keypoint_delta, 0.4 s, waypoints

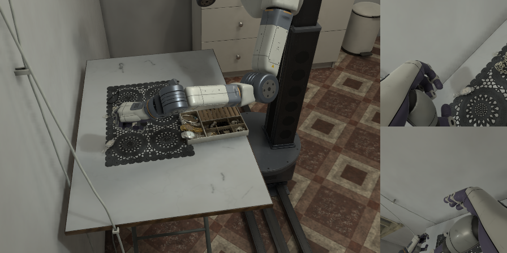R -178 476 1341, 8 11 -99, -99 13 -7, 96, tips 15 -12 123, 21 106 124, 4 106 125, -13 107 122, -28 104 102. L -212 755 847, -32 94 10, 92 33 -19, 16, tips 17 -25 106, 17 -69 108, 6 -43 75, -10 -40 66, -22 -39 60. Base. Camera 858, -1 66 75, 100 2 0

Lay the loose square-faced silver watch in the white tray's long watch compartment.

R500500500 L384566522566502473575524487t500500500i500500500m500500500r499500500l500500500 B500500500
